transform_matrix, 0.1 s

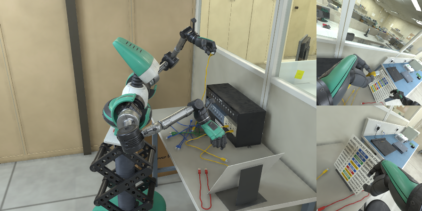R 488 -351 1047, 13 17 -98, 76 -65 -1, 14, tips 15 26 124, 15 68 126, 6 44 74, -10 40 66, -21 39 59. L 462 63 1377, 16 -88 -45, -97 -22 7, 0, tips 16 -37 124, 16 -60 125, 7 -45 63, -10 -43 56, -22 -42 50. Base. Camera 312 -1544 1776, -8 91 -41, 100 9 0
right matrix: 0.634 0.763 0.128 0.488 0.745 -0.646 0.166 -0.351 0.210 -0.010 -0.978 1.047; gripper: 0.014; thumb: 0.015 0.026 0.124; index: 0.015 0.068 0.126; middle: 0.006 0.044 0.074; ring: -0.010 0.040 0.066; little: -0.021 0.039 0.059
left matrix: 0.155 -0.974 0.164 0.462 -0.426 -0.216 -0.879 0.063 0.891 0.067 -0.448 1.377; gripper: 0.000; thumb: 0.016 -0.037 0.124; index: 0.016 -0.060 0.125; middle: 0.007 -0.045 0.063; ring: -0.010 -0.043 0.056; little: -0.022 -0.042 0.050
base: 0.000 0.000 0.000

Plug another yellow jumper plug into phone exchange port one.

right matrix: 0.634 0.763 0.127 0.488 0.746 -0.647 0.161 -0.348 0.205 -0.007 -0.979 1.048; gripper: 0.015; thumb: 0.015 0.026 0.125; index: 0.015 0.067 0.126; middle: 0.006 0.043 0.074; little: -0.021 0.039 0.060
left matrix: 0.155 -0.974 0.164 0.463 -0.423 -0.216 -0.880 0.067 0.893 0.067 -0.445 1.377; thumb: 0.019 -0.059 0.115; index: 0.019 -0.038 0.115; middle: 0.006 -0.045 0.063; ring: -0.010 -0.044 0.056
base: 0.001 -0.008 -0.022
